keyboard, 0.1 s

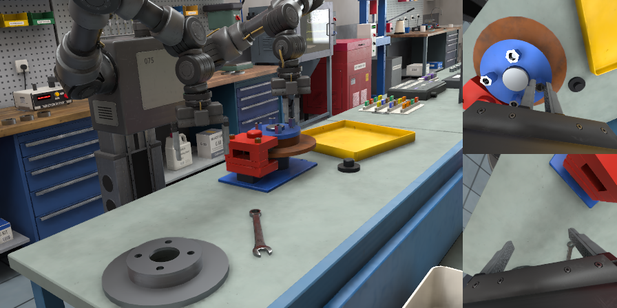R -96 319 1107, 0 100 0, 97 1 23, 110. L 159 301 1345, 0 100 0, 100 0 -4, 18. Base. Camera 459, -2 29 96, 100 7 0

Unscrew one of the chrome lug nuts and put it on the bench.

L> r2 q1 x8
